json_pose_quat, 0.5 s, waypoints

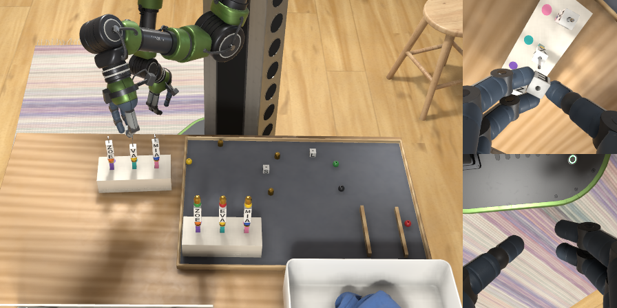R 73 -199 505, 0 0 -100, 100 0 0, 27, tips 0 -23 145, 12 22 147, -12 22 147. L 560 180 1007, -1 0 -100, 34 94 -1, 6, tips 0 13 145, 12 -13 147, -12 -7 146. Base. Camera 1283 1043 2102, -54 -42 -73, -63 78 2
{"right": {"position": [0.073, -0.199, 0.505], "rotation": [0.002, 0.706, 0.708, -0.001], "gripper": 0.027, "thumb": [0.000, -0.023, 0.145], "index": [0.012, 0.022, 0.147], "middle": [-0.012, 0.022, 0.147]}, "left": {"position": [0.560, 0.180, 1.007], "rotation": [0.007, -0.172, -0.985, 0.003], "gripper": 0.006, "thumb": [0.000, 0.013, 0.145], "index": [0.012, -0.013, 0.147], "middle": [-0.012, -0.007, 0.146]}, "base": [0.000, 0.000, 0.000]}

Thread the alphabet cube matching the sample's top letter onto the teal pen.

{"right": {"rotation": [0.001, 0.706, 0.708, -0.002], "thumb": [0.000, -0.023, 0.146], "index": [0.012, 0.021, 0.147], "middle": [-0.012, 0.021, 0.147]}, "left": {"position": [0.553, 0.183, 0.999], "rotation": [0.015, -0.166, -0.986, 0.005], "gripper": 0.000, "thumb": [0.000, 0.009, 0.143], "index": [0.012, -0.005, 0.144], "middle": [-0.012, -0.006, 0.145]}}
